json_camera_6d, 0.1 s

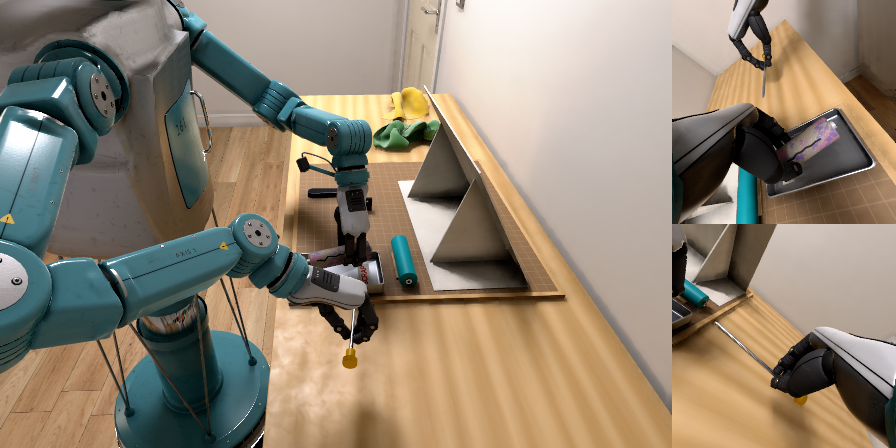R 24 164 684, 21 80 56, 97 -11 -20, 1, tips 15 38 124, 20 54 125, 4 55 125. L 19 56 882, -10 74 67, -29 -67 69, 29, tips 15 -23 124, 21 -67 125, 4 -67 125. Camera 638, 0 -81 -59
{"right": {"position": [0.024, 0.164, 0.684], "rotation": [0.100, -0.589, 0.802, 0.973, -0.112, -0.204], "gripper": 0.001, "thumb": [0.015, 0.038, 0.124], "index": [0.020, 0.054, 0.125], "middle": [0.004, 0.055, 0.125]}, "left": {"position": [0.019, 0.056, 0.882], "rotation": [-0.952, 0.124, -0.279, -0.288, -0.666, 0.688], "gripper": 0.029, "thumb": [0.015, -0.023, 0.124], "index": [0.021, -0.067, 0.125], "middle": [0.004, -0.067, 0.125]}}

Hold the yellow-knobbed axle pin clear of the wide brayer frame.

{"right": {"position": [0.024, 0.163, 0.685], "rotation": [0.101, -0.586, 0.804, 0.973, -0.112, -0.204], "gripper": 0.000, "thumb": [0.016, 0.050, 0.120], "index": [0.020, 0.047, 0.123], "middle": [0.005, 0.051, 0.123]}, "left": {"position": [0.019, 0.055, 0.882], "rotation": [-0.953, 0.124, -0.278, -0.288, -0.666, 0.688], "gripper": 0.014, "thumb": [0.017, -0.045, 0.118], "index": [0.020, -0.053, 0.121], "middle": [0.004, -0.059, 0.122]}}
